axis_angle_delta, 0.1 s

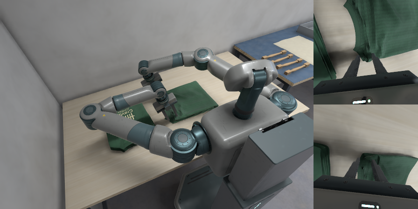R 620 137 45, 0 -28 -96, 0 -96 28, 46. L 404 137 46, 0 -28 -96, 0 -96 28, 46. Base. Camera -253 423 897, 67 -20 -72, -37 -92 -9

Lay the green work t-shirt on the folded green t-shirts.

right position: 0.0 1.0 1.6; rotation: 1.00 0.01 0.00 5.8
left position: 0.0 1.1 1.6; rotation: 1.00 0.01 0.00 5.8
base: 0.0 0.0 0.0
